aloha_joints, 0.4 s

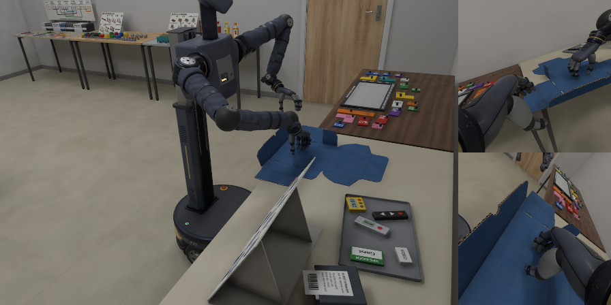R joints 70 28 -98 93 89 -39 -29, 470 12 762, 0 2 -100, 6 100 2, 40, tips 16 20 124, 21 74 125, 4 74 125, -12 75 121, -28 77 109. L joints -48 115 -27 140 -67 -58 168, 327 266 839, 31 -44 -84, -94 0 -35, 70, tips 15 -5 124, 21 -89 125, 4 -90 125, -12 -90 121, -28 -91 108. Torso joints 650. Base. Camera 987 -1339 1543, -48 73 -48, 85 52 -6
[-0.835, 2.008, -0.476, 2.444, -1.164, -1.006, 2.933, 0.73, 0.015, -0.005, 0.124, 0.021, -0.089, 0.125, 0.004, -0.090, 0.125, -0.012, -0.090, 0.121, -0.028, -0.091, 0.108, 1.226, 0.495, -1.708, 1.619, 1.554, -0.680, -0.499, 0.41, 0.016, 0.020, 0.124, 0.021, 0.074, 0.125, 0.004, 0.074, 0.125, -0.012, 0.075, 0.121, -0.028, 0.077, 0.109, 0.650, 0.000, 0.000, 0.000]

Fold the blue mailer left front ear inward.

[-0.586, 1.840, -0.312, 2.349, -0.778, -0.358, 2.923, 0.73, 0.015, -0.004, 0.124, 0.021, -0.090, 0.125, 0.004, -0.090, 0.125, -0.013, -0.090, 0.121, -0.028, -0.091, 0.109, 1.192, 0.477, -1.713, 1.567, 1.567, -0.663, -0.547, 0.41, 0.015, 0.020, 0.124, 0.021, 0.074, 0.125, 0.004, 0.074, 0.125, -0.012, 0.075, 0.121, -0.028, 0.077, 0.109, 0.650, 0.000, 0.000, 0.000]
